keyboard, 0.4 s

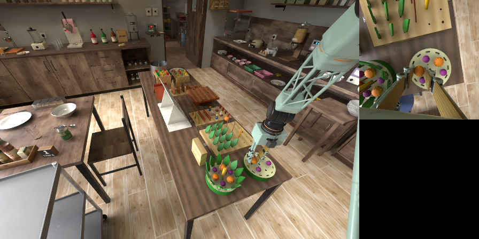R 433 720 504, 0 100 0, 100 0 -3, 36. Base. Camera 788, 0 64 77, 100 0 0

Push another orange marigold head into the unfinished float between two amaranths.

> a1 f16 x2
